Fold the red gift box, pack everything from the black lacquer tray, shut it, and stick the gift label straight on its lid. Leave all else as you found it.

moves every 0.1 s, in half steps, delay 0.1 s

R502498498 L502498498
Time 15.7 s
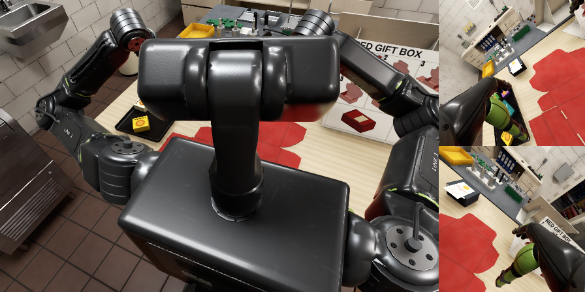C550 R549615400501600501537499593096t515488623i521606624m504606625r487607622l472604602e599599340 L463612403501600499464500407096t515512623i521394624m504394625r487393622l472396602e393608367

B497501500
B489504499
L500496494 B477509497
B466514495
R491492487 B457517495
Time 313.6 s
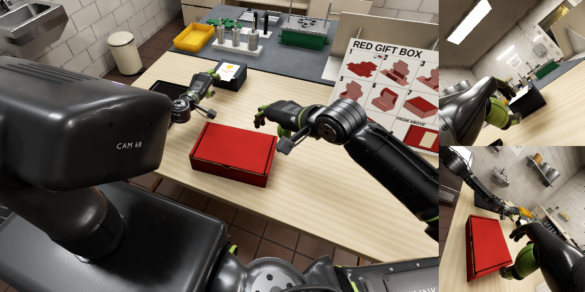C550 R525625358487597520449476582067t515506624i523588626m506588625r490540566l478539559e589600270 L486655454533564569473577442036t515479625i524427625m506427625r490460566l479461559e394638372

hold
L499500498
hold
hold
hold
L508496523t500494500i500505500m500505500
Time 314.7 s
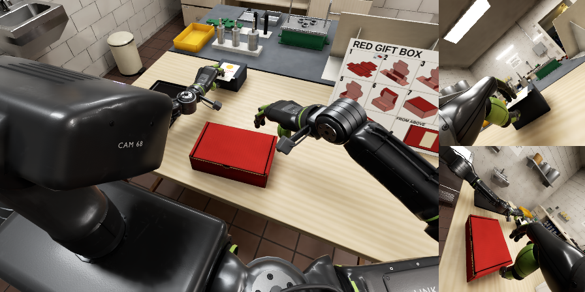C550 R525625358487597520449476582067t515506624i523588626m506588625r490540566l478539559e589600270 L492656466533564569473576441024t515472624i524433625m506433625r490460566l479461559e404636374

L505496515t501492498i500504499m500504499r500499498l500500499
Lt499506501i500498500m500499500r500500501l500500501
Lt499505501i500499500
Li500499501m500499501
hold
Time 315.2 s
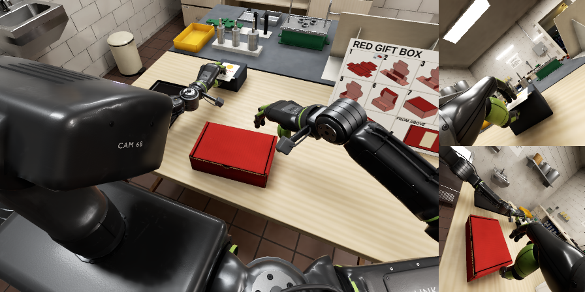C550 R525625358487597520448476582067t515506624i523588626m506588625r490540566l478539559e589600270 L493656469533564569473577442021t515470624i523434625m506434625r490460566l479461559e409635375

hold
L497496499
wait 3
Lt500496501i500505500m500505500
hold
Lt500496500i500506500m500505500
Lt500494500i500506500m500506500
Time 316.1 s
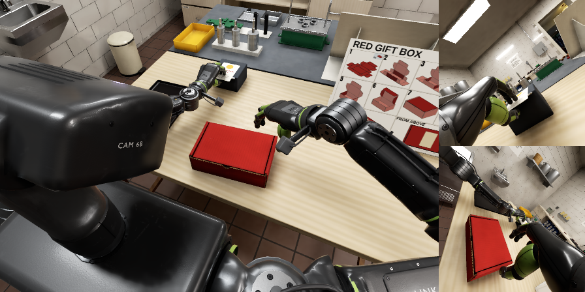C550 R525625358487597520449476582067t515506624i523588626m506588625r490540566l478539559e589600270 L493655469533564569473577442015t515469625i524439626m506439625r490460566l479461560e409635375

Lt500494500i500506500m500505500
Lt500495500i500506500m500506500
Lt501494498i500503498m500503498
L498500501t501492497i499504498m499504497r500500499l500500499
Lt501493497r500500498l500500498
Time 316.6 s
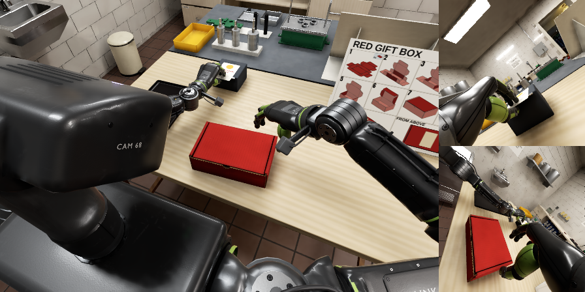C550 R525625358487597520448476582067t515506624i523588626m506588625r490540566l478539559e589600270 L493655469533564569473577442005t515464625i524444626m507443626r490460566l479461560e409635375

Lt501496498r500500497
Li499505498l500500498
Lt501497499m500505498
Lt501495499i499506498r500499498l500500498
L497500499t501494498
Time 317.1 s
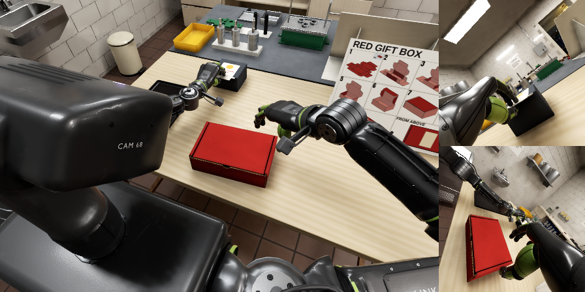C550 R525625358487597520449476582067t515506624i523588626m506588625r490540566l478539559e589600270 L493655469533564570473577442003t515462623i524444625m506444625r490460563l478461557e409635375

L497498499t501493498i499506498m500505498l501499499
L499496498t500493498i498507498m500506498r500500499l501499499
L499492498t500492498i498507497m500506497
L497484499t501492497i498508497m500506497r499500498l500500499
L497472497t501490497i498509497m499507497l500500499
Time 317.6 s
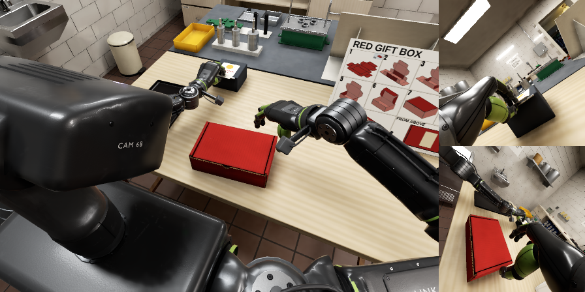C550 R525625358487597520449476582067t515506624i523588626m506588625r490540566l478539559e589600270 L493654469533564569473577442000t515459623i523446625m506446624r490459561l479460555e409635375

L496452495t501489496
L494432492t501488496i499509497r500499499l500500499e484462518
L495422493t502487495m500506497r500499499e482454519
L495420493t502485494i499509496m500507497l500499499e486454517
L495422493500498500500t501484493m500508496r500499499e488458514
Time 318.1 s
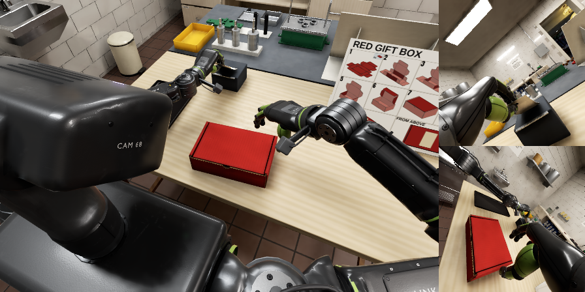C550 R525625358487597520449476582067t515506624i523588626m506588625r490540566l478539559e589600270 L492639468533564569473577442000t515458623i524448625m506447624r490458559l478460554e405627378

L497418493t501483493i497510496l500499499e490456513
L497438493t502482493m499509496r500500499
L498468494t502481492i497510495m499510495r500500499l501500499
Lt502480491i497512495r500500498
L497498499t502478490i497513494m498511494l500500499
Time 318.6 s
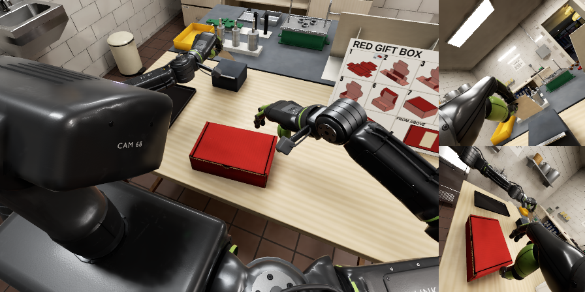C550 R525625358487597520449476582067t515506624i523588626m506588625r490540566l478539559e589600270 L492625466532564569473576441000t515458623i523448625m507448624r490458558l478459552e402618381

hold
B497496502
B490486508
B482473515
B476464520
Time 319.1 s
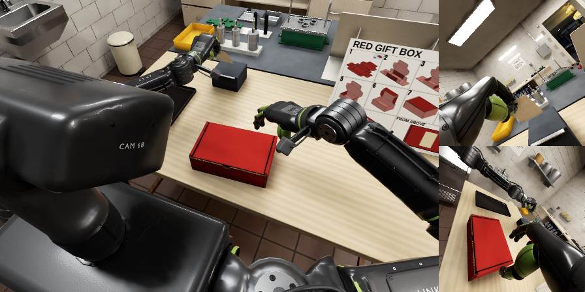C550 R525625356487597519447477582067t515506624i523588626m506588625r490540566l478539559e591600269 L490626465531565570475576441000t514458623i521448625m504448624r490458557l478459552e402618378

B474461521
B477466519
B484478513
hold
hold
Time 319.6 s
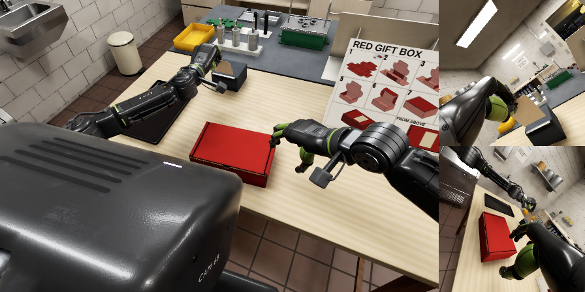C550 R533625341485597520442475578067t515506624i523588626m506588625r490540566l478539559e602600261 L491624447526564572478577440000t514458623i521448625m504448624r490458556l478459552e407618357

L489504510
hold
hold
hold
hold
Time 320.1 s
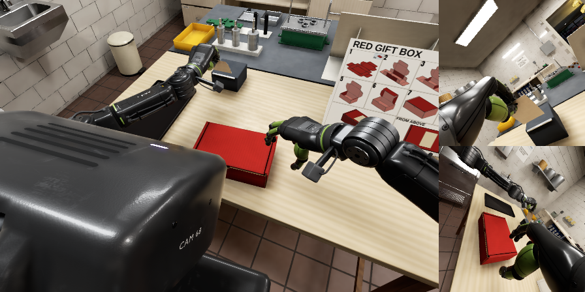C550 R531625343486597519442476578067t515506624i523588626m506588625r490540566l478539559e602600261 L490625449527564572478577440000t514458623i521448625m504448624r490458556l478459552e406618357

hold
hold
hold
R498508520499496498500t500505500i500496500m500495500 L510496454t502478490r500499499l501500499
R501518540499492498500 L520496409499498498500
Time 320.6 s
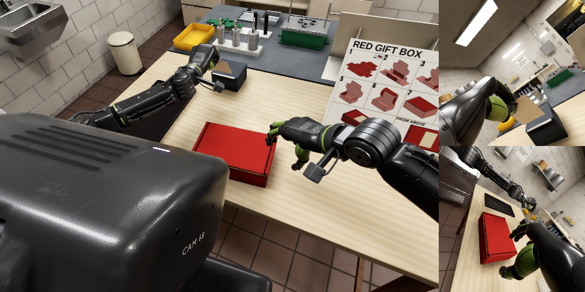C550 R531625344486597519442476578067t515506624i523588626m506588625r490540566l478539559e602600261 L490625448527564572478576439000t514458623i521448625m504448624r490458556l478459552e407618356

R500522549497492499500t500505500i500496500m500495500 L523498393499496498500e484520491
R500522551497492499500t500505500i500496500m500495500 L523500395499496498500e494516494
R500522551499492498500t500504500i500496500m500495500 L525500394499496498500e501516496
R500524551499492496500t500504500i500495500m500495500 L525500394e507518496
R500522549499492496500t500504500i500495500m500495500 L525496394499498498500e518520496
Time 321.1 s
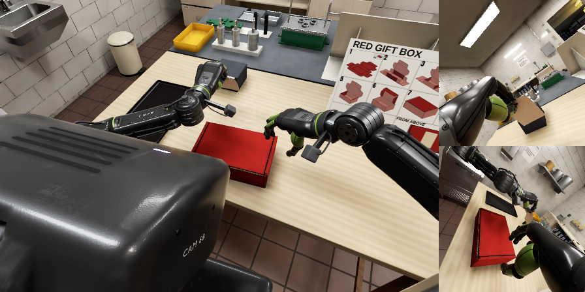C550 R532632357486598516435479573052t515513624i523581626m506580625r490540566l478539559e599603272 L496625420526564572481577439000t513458623i521448625m504448624r490457556l478459551e403623354

R500522549499492498500t500504500i500495500m500495500 L523498395499496498500e525520498
R500524549497492499500t500504500i500495500m500495500 L523498395e534520499
R500522549497492499500t500504500i500495500m500495500 L525500394499496498500t501479490i499514493e542522498
R500522551499492496500t500504500i500495500m500495500 L524498392e552522497
R499520547499492496500t500504500i500494500m500495500 L524500397499498498500e556522496
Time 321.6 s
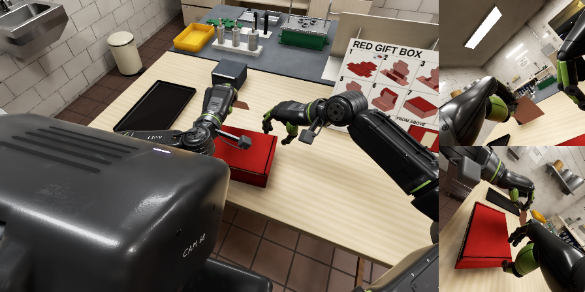C550 R532638371486598512429482568039t515519624i523573626m506572625r490540566l478539559e593606284 L503625393525564573484577438000t513458623i524449624m504448624r490457556l478459551e410628354

R499512528t500504500i500494500m500495500 L518510409t501478490i496509496m501512494e550524491
Rt500504500i500494500m500495500 L510522429500498500500e538524489
Rt500504500i500494500m500495500 L501534449500498500500
Rt500504500i500494500m500495500 L497544465t502478490i496510495
R497498499t500505500i500494500m500495500 L495530485
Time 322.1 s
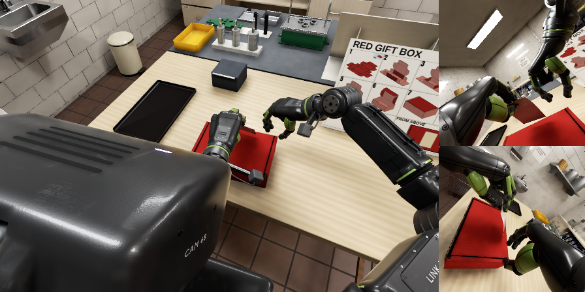C550 R533640376487599511427483566025t515524624i523565626m506564625r490540566l478539559e590608290 L506631374524564573485577438000t513458623i524450624m505447625r490457556l478459551e420635351

Rt499505500i500494500m500495500 L496510495
Rt499505500i500494500m500495500
Rt500505500i500494500m500495500
Rt500505500i500494500m500495500 Lt504478490i497511495m500512493
Rt500505500i500494500m500495500
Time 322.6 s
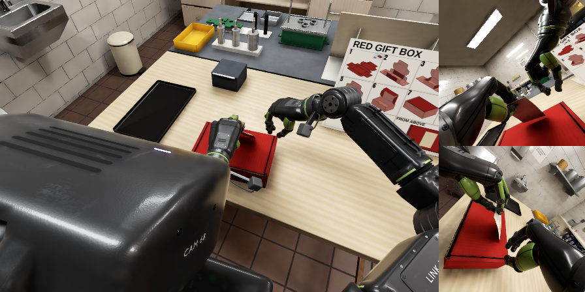C550 R533641377487599511427483566010t515531624i523556626m506557625r490540566l478539559e590608290 L506634373524564573485577438000t512458623i523450624m505447625r490457556l478459551e420638350

Rt500505500m500495500
Rt500505500i500497499m500496500 L498498501
Rt500505500 L499496504499494496500
Rt500505500 L499494509497490492500
Rt500505500 L501496510497490492500
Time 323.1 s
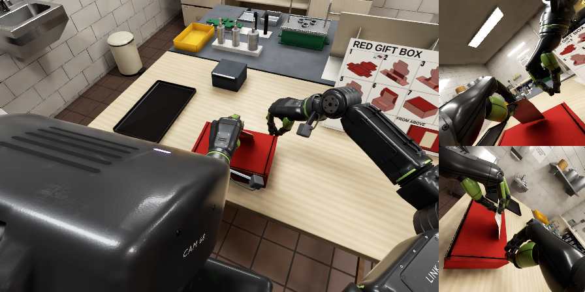C550 R533640376487599511427483566000t515539625i523550625m506551626r490540566l478539559e590608290 L506633374523564573488576437000t512458623i521450624m508448624r490457556l478459551e420638350

Rt501507497i499496499m500496498r500500499 L501500510498490494500
Rt502518492i498491496m499491495r500500497l501500498 L500508506499492496500t506478490
Rt503527487i496486494m499487492 L500512500
Rt504530485i496485493m499486492r500500497l501500497 L497510499
Rr500500497
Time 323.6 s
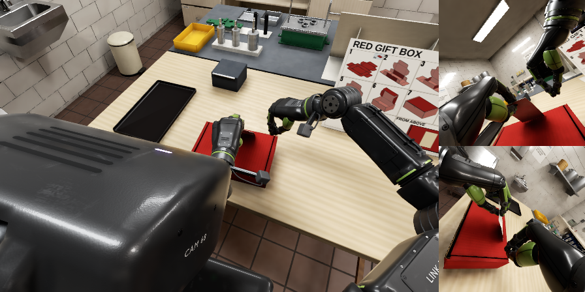C550 R533640376487599511427483566000t515545623i523550625m505548624r490540563l479539557e590608290 L506635376521564574495576435000t512458623i521450624m508448624r490457556l478459551e423640349

Rt504526486i497484492l500500498
Ri499482492r500500497l500500498 Lm497513493
Rr500500497l500501498 L499498496
Ri496485492l500501498 L497504492e498498501
Ri495486493r500501497l500501498 L494510487e497500499
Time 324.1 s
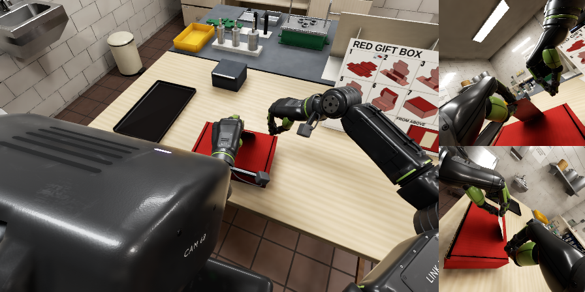C550 R533640376487599511427483566000t515546622i524549625m505547624r491540559l479540554e590608290 L506636375521564574495576435000t512458623i521450624m508448625r490457556l478459551e423640348

Rl500501498 L492514482
Rr499501498l500501498 L490520478t507478490m497513492
Ri494488494r499501499 L490524476
Ri494490495m499490493r499501499 L490524476e492526484
Ri495488494r500502499 L492528477e491538474
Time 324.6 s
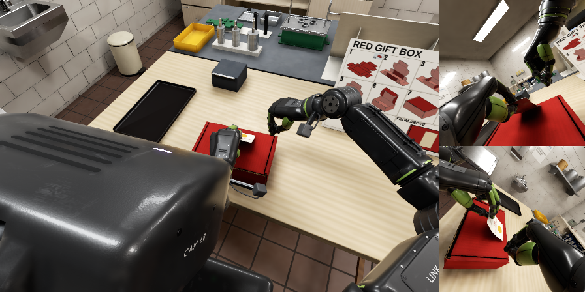C550 R533641376487599511427483566000t515549621i522550625m505546623r490541557l478542551e590607290 L504641370521564574495576435000t513459623i521450624m509448624r490457556l478459551e422643347

Ri498482492 L493532479i499511495m496514492e489544468
Ri494486493 L494534483e488542466
Rt502521488 L494532487e488530472
L495518491
R497498499i493489495 L496506495
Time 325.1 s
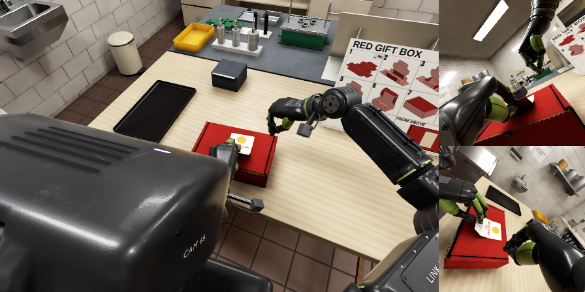C550 R533640376487599512427483566000t517550621i526547624m506546623r490543556l478542551e590607290 L503650366521564574495576435000t513459623i522450624m506448624r490457556l478459551e420653339

hold
Ri494487494
R494498500i498480491 Lt508477490i498510495m499513492
R471506508 L497498499
R445514519i494486493 Lm500512493
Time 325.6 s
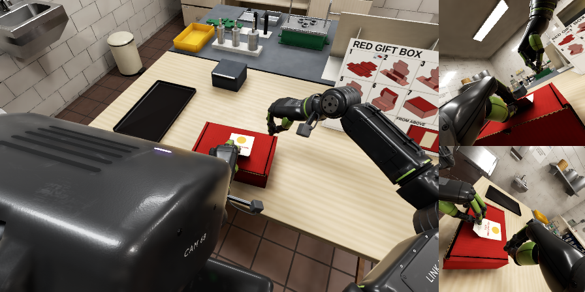C550 R532641377487599512427483566000t517550621i525549625m506546623r490543556l478542551e590607290 L503650366521564574495576435000t513459623i522450624m503448624r490457556l478459551e419653338

R430520524 Lm503509495
R430522524i495484492
R432522523i498480491 Lt503481492i498510496m498512493
R436522522e464506536
R452530514i495483492e471510527 Lt503484493i498509496m501509495
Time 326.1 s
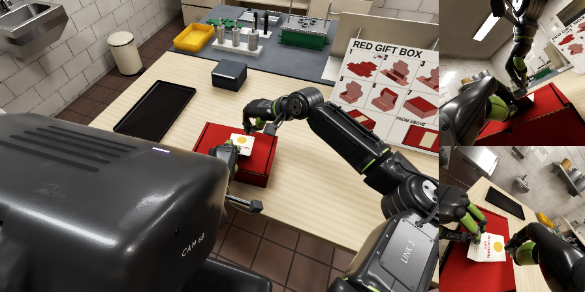C550 R514647384488599511427483566000t517550621i525551626m506546623r490543556l478542551e581610300 L503650366521564574495576435000t515458623i523449625m502448624r490457556l478459551e419653338

R471536508e481520513 Lt503486495i498507497m504505498
R488536502e491520503 Lt503483493i498508496m504507496
R496528499e496514499 Lt502486495i498507497
R499520496e499508498 Lm500509495
Lt501485494i498509497m499510495
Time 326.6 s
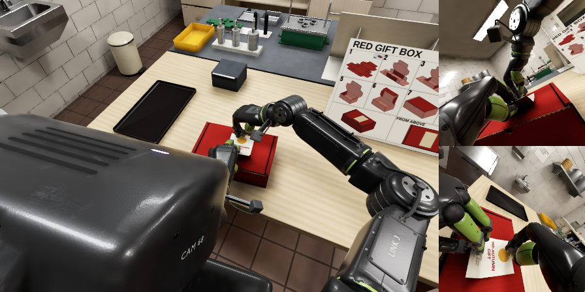C550 R509653386487598512427482566000t516549621i522553626m506545622r490543556l478542551e576613304 L503650366521564574495576435000t516458623i523449625m506448625r490457556l478459551e419653338

R499504496 Lt501482493i498510496m499511494
R498490494 Lt501483493m500510495
R492482475 Lt501486494i498508496m501508495
R487480456 Lm502507496
R488496460
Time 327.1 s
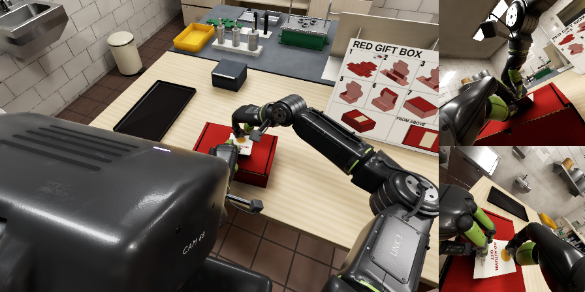C550 R508652383488599511427483567000t517549621i522554626m506545622r490543556l478542551e577612303 L503651367521565574495576435000t515459624i523449625m505448624r490457556l478459551e419653338

R493514479
R496524495 Lt500486495m499508496
R497522499
R499518498 Lt500485494m499509495
Ri497481491 Lt501481492i498509496
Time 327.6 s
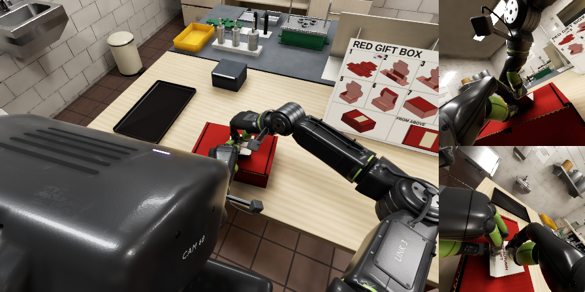C550 R507653379487598512427482566000t516549621i522554626m506545622r490543556l478542551e580613301 L503651366521564574495576435000t515459624i523449625m506448624r490457556l478459551e419653338

Lt501479491i498510496m499511494
Lt501477489i498511495m498512493
R499516492497498499500i495483492 Lt501476489i497512495m497513493
R499516492
hold
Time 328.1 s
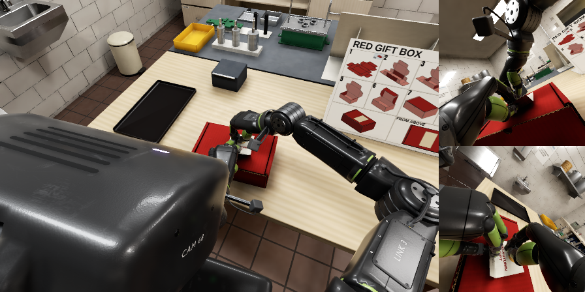C550 R506654379486598512427481566000t517550621i523552626m506545622r490543556l478542551e580613301 L503651366521565574495576435000t515459624i523449625m508449624r490457556l478459551e419653338

Ri497482492 Lt501480492i498509496m497511494
Lt501492498i500504499m499504498
Lt500501500i501499500m501499500
Lt501503500i500497500m502497500
Lt500504500i501492501m501495500
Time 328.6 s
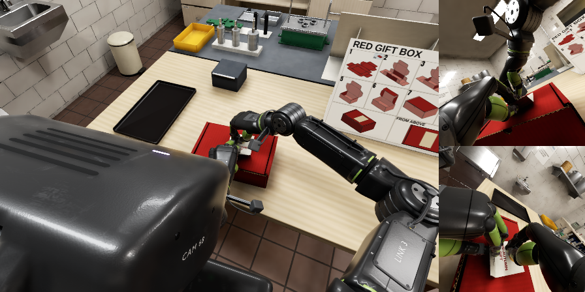C550 R506654379486598512427481566000t517550621i523553626m506545622r490543556l478542551e580613301 L503651366521564574495576435000t515461624i523449625m508448625r490457556l478459551e419653338

Lt500507499i500491500m500491500r500501502l501502502
Lt500507499m499492500r500502506l500502505
Lt500506500i500496500r500501505
L499498496t500504500m499498501r500501503
L495496485r500502504l500499503e498512488
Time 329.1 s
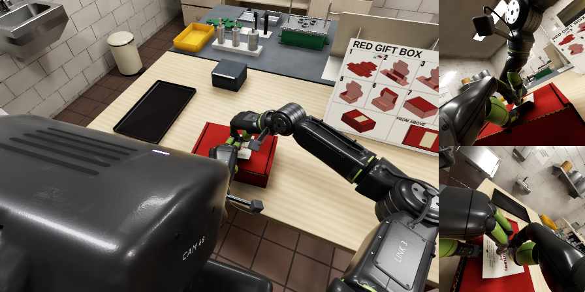C550 R506654379486598512427481566000t517550621i523553626m506545622r490543556l478542551e580614301 L503651366521564574495576435016t515471624i523439625m507439625r490459561l478461555e419653338

L490496472l500499503e497526473
L488496460t500499500e496534463
L486492458499502498500r500500502e495534461
L469476472496506501500t501498500r500499502l501501502e476528466
L447458495493508504500t501498499e452510485
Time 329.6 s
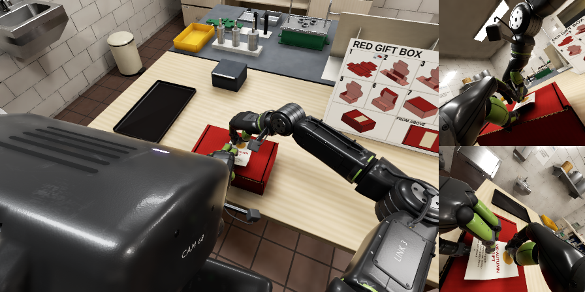C550 R506653378485598512427481566000t517549621i523553626m506545622r490543556l478542551e580613301 L500650360521565573495576435018t515472625i524439626m507438625r490461565l478460558e418659332

L433446514490510508500t500497499l500501501e440482510
L430440530488510508500t498494498e432462530
L433446557488510508500t496491498e421446535
Ri496480491 L433454582490510508500t494488497l501500500e407436532
L420466589489512510500t493491498e385426516
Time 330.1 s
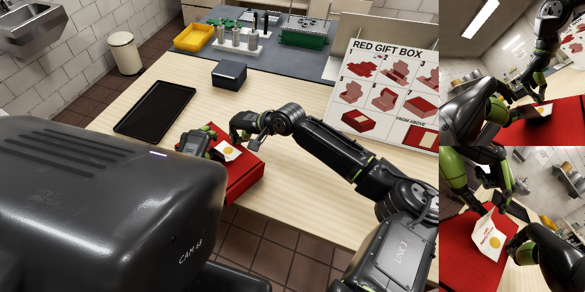C550 R506653379485598512427481566000t517550621i523554627m506545622r490543556l478542551e579613301 L484638368524573564483568429018t520472625i524439626m507438625r490460566l478461560e402654334

L406470579488512508500t495493498e368414499
L399472558488512508500e366404478
L397472544488512508500t499499500e372398459
L405474545490512508500t500501501e392398450
L413474560488510508500t501503501e414402453
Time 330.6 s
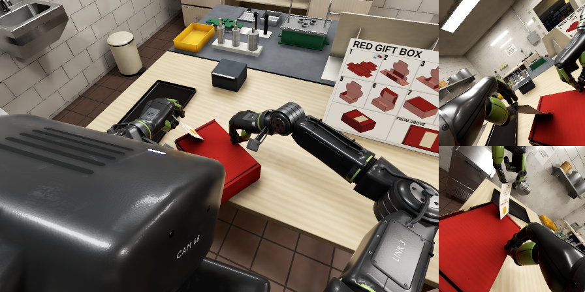C550 R506653379486598513427481566000t517550621i524553626m506545622r490543556l478542551e580614301 L459631386524581553470558425010t513464623i524439626m507438625r490460566l479461560e369631332

R506518494497500497500 L418472568488510508500t501503501
L423472566490510508500t501503501
L449482543495508504500t501503501
L482490515t502503501
L500498500500500500500
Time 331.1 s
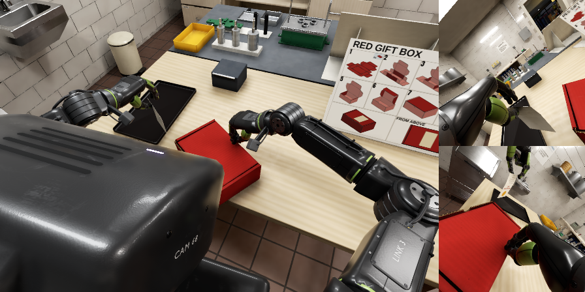C550 R506653379486598513427481566000t517550621i524553626m506545622r490543556l478542551e580613301 L441626400524586544460550424014t514468624i524439626m507438625r490460566l479461560e354611322

hold
hold
hold
L503498497
L507498496
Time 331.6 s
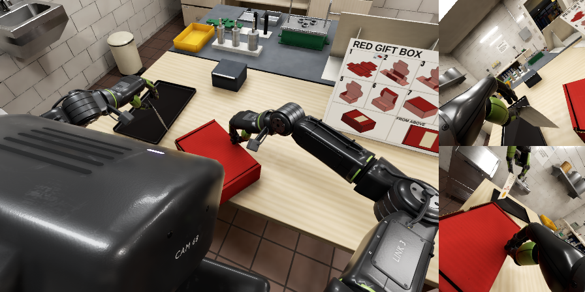C550 R506653379486598513427481566000t517550621i524553626m506545622r490543556l478542551e580614301 L441626400523586545460550423016t515469625i524439626m507438625r490460566l479461560e354611322

hold
L504498499
hold
hold
R504488494 Lt500499500i500505500m500505500
